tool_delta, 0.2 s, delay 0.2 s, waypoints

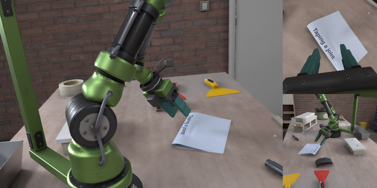R 86 351 803, 58 80 15, 61 -31 -73, 52. Camera 424, -3 33 94, 100 10 0

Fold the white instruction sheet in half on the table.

R502504502500482529500
